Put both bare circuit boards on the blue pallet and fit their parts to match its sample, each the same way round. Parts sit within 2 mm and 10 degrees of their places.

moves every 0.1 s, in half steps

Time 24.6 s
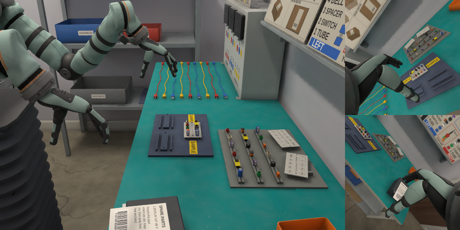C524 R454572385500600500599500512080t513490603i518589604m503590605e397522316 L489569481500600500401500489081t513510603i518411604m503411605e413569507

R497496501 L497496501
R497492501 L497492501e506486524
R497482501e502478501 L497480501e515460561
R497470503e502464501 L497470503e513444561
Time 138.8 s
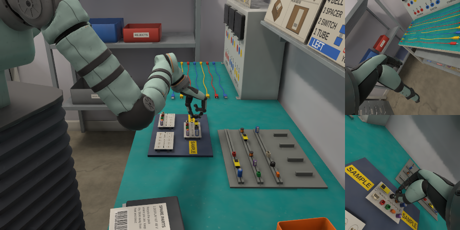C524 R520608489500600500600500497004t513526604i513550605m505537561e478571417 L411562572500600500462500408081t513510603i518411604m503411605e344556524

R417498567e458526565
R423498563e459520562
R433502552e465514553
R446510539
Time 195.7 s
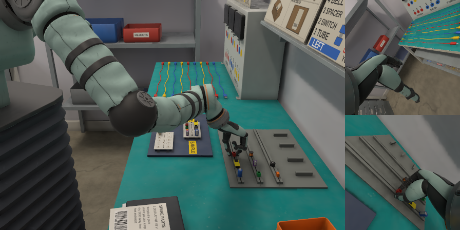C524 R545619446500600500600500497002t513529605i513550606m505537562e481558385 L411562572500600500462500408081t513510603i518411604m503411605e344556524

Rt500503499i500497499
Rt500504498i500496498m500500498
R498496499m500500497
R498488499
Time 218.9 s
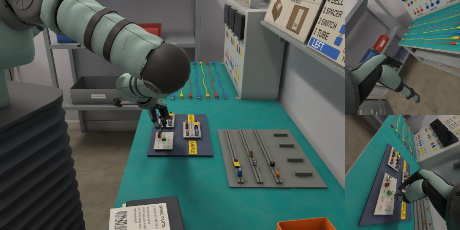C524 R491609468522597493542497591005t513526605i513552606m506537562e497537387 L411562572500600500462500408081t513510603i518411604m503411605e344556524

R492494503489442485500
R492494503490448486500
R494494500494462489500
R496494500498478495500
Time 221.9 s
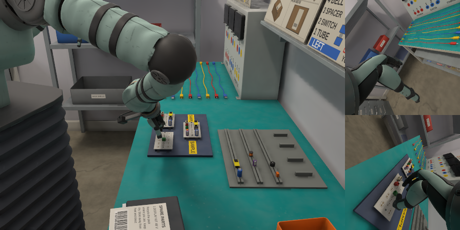C524 R491615469534594498505501600014t514521591i514558592m506537562e500533390 L411562572500600500462500408081t513510603i518411604m503411605e344556524

Rt499495499i500497499m500500498
Rt500498500i500498500m500500501
Rt501503500
hold
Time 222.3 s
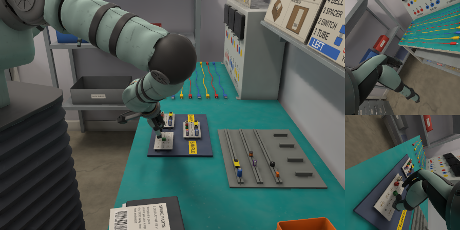C524 R491615469534594498505501600013t514520591i514555592m506537562e500533390 L411562572500600500462500408081t513510603i518411604m503411605e344556524

Rt500503500
Rt500502499i500497499m500500499
Rt500501500i500499500m499500500
Rt500501500i500499500m500500499
Rt500501500i500501500m500500501
Ri500501500m500500501
Rm500500501
hold
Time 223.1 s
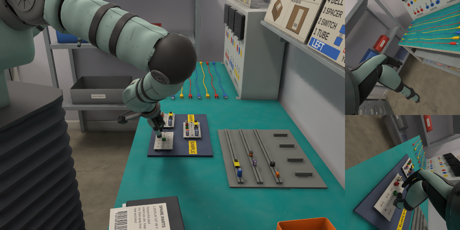C524 R491615469534594498505501600010t514524590i515555591m505537562e500533390 L411562572500600500462500408081t513510603i518411604m503411605e344556524

Rm500500499
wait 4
R499506497
R503514497
R505516498
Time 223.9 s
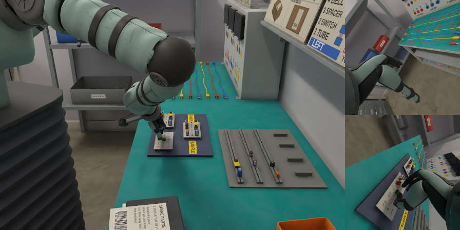C524 R491618469534594498505501600010t514524590i515555591m505537562e499534389 L411562572500600500462500408081t513510603i518411604m503411605e344556524

R503516497
R503512497
R503508499
R500504500
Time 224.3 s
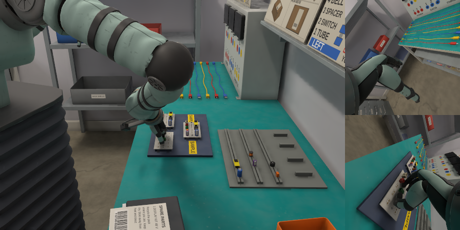C524 R492621469534594498505501600010t514524590i515555591m505537562e499537389 L411562572500600500462500408081t513510603i518411604m503411605e344556524

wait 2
Rt500503500i500498500
Rt500505500i500496500
Ri500496500
Ri500496500
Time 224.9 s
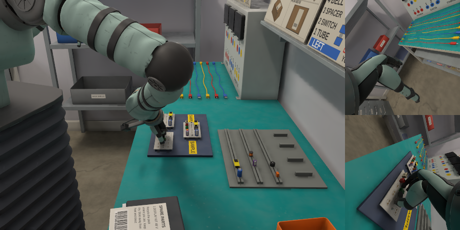C524 R493621469534594498505501600004t514527590i515552591m505537562e499537390 L411562572500600500462500408081t513510603i518411604m503411605e344556524

Ri500496500
Rt500501500i500496500
Rt500502500i500495500
Rt500500499i500499499
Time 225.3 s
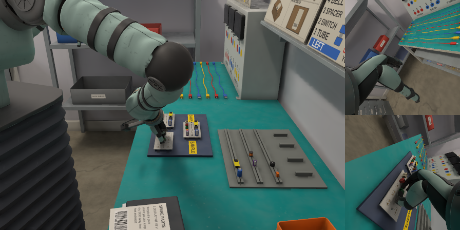C524 R493621469534594498505500600001t514528591i515548592m505537562e499537390 L411562572500600500462500408081t513510603i518411604m503411605e344556524

Rm500500498
Rt501503499i501498499m500500497
hold
Rm500500497
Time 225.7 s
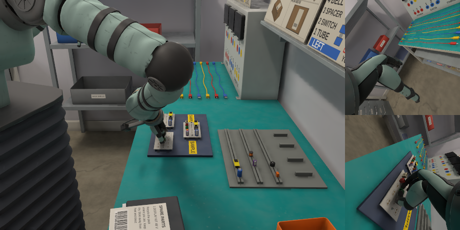C524 R493621469534594498505501600001t515529590i516548591m505537559e499537389 L411562572500600500462500408081t513510603i518411604m503411605e344556524

Rt500502499
hold
hold
hold
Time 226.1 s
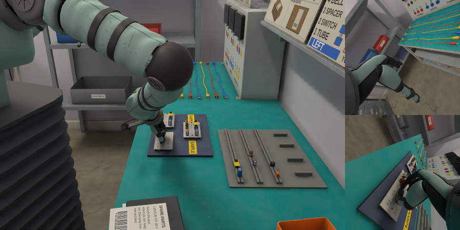C524 R493621469534594498505501600001t515529590i516548591m505537557e499537390 L411562572500600500462500408081t513510603i518411604m503411605e344556524

R498496499
R498494499
R498492499
R498490499
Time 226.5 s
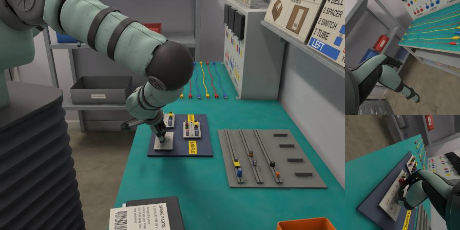C524 R493620469534594498505501600001t515529590i516548592m505537557e499536389 L411562572500600500462500408081t513510603i518411604m503411605e344556524

R498490499
R498488499
R498486499
R498486499e507488503
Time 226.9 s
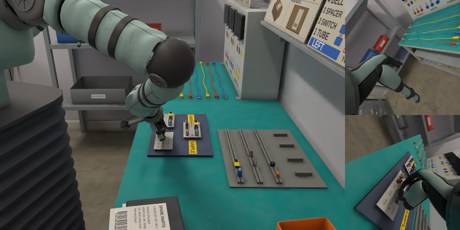C524 R493619469534594498505501600001t515529590i516548592m505537557e499535389 L411562572500600500462500408081t513510603i518411604m503411605e344556524

Re507490503
hold
hold
R496496499
hold
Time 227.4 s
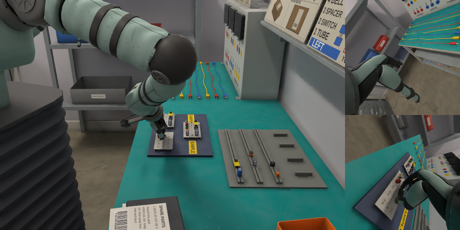C524 R493618469534594498505501600001t515529590i516548592m505537557e500534390 L411562572500600500462500408081t513510603i518411604m503411605e344556525

hold
hold
R498486499
R498474499
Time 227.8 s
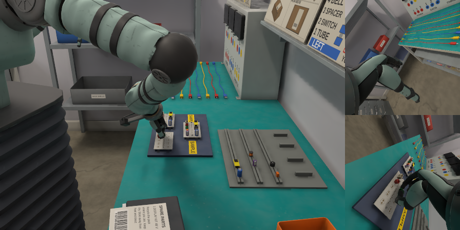C524 R492617469534594498505500600001t515529590i516548592m505537557e500533390 L411562572500600500462500408081t513510603i518411604m503411605e344556525

R501462498
R504452500501504503500
R513458499502512511500
R524470499502520516500
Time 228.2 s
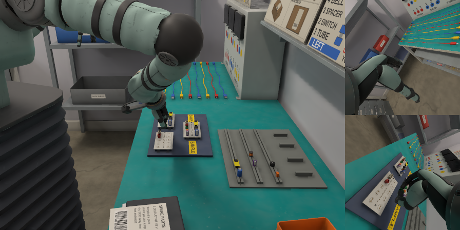C524 R495608469528596497512500599001t515529590i516548592m505537557e503525390 L411562572500600500462500408081t513510603i518411604m503411605e344556525

R537482499505530521500
R546492496506538528500
R552496494509540531500
R553496495512542530500
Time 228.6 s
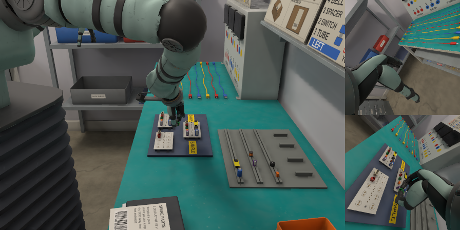C524 R504607468509600496536500593001t515529590i516548592m505537557e504518390 L411562572500600500462500408081t513510603i518411604m503411605e344556525

R553496495517544528500
R552496494520544527500
R550496491520542525500
R550498491523542524500
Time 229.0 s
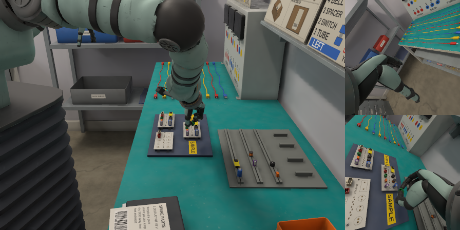C524 R517606468485598514568500574001t515529590i516548592m505537557e503517387 L411562572500600500462500408081t513510603i518411604m503411605e344556525

R552498492526544523500
R550498491526544521500
R549498491528542517500
R548500493528542515500
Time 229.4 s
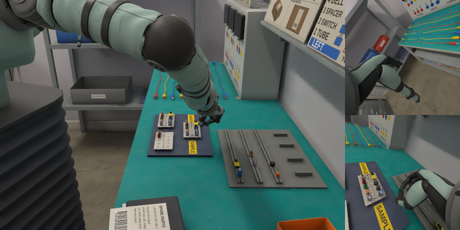C524 R528607467479589540588500547001t515529590i516548592m505537557e498524381 L411562572500600500462500408081t513510603i518411604m503411605e344556525

R548500493532544512500
R546500492532544510500
R543500493529540507500
R539500493529538503500
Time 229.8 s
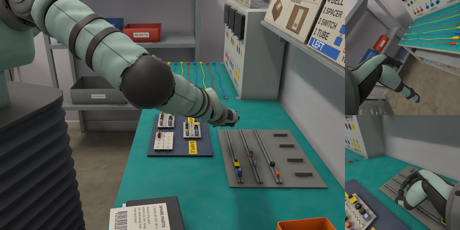C524 R539607466488575565598501517001t515529590i516548592m505537557e489540377 L411562572500600500462500408081t513510603i518411604m503411605e344556525

R532504495525534501500e449576504
R527510497522526500500
R518522498516518498500
R510532497510514497500
